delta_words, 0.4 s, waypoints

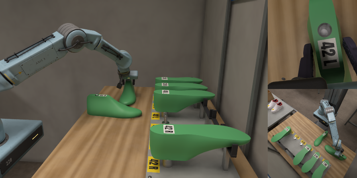R -55 360 1311, 1 80 59, 100 0 -2, 46. Base. Camera 433, 0 29 96, 100 0 0

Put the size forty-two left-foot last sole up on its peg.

R left 10 up 4 near 10 tipnear 4 ccw 8 close 9 B500500500
